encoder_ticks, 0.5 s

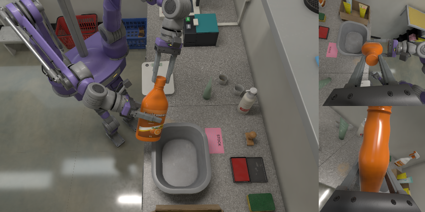R joints 3 -2 99 55 47 76, 540 -64 251, 65 56 -51, 76 -44 48, 60. L joints -6 11 59 33 68 145, 501 5 376, 21 -54 -82, -57 -75 34, 38. Torso joints 291. Camera 852 -329 1047, -36 33 -87, 71 70 -3
2082,2021,3173,2673,2582,2912,60,1983,2177,2722,2420,2824,3699,38,291

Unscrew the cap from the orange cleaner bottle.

2083,2020,3172,2673,2582,2910,54,1999,2182,2684,2422,2834,3684,29,291
